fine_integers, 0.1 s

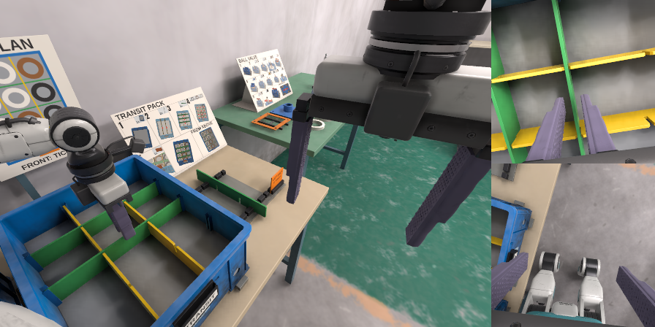R 371 15 1088, 0 0 -100, 0 -100 0, 128. L 306 442 868, 0 0 -100, -20 -98 0, 24. Base. Camera 147 41 1292, 72 38 -58, 47 -89 0
37100,1533,108824,-31415,4,-7,12800,30632,44176,86836,-31229,3178,-23,2374,0,0,0

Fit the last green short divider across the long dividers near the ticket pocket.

37132,1541,108800,-31415,2,0,12800,33016,43509,89236,-30999,4943,-25,2374,1,-2,-1
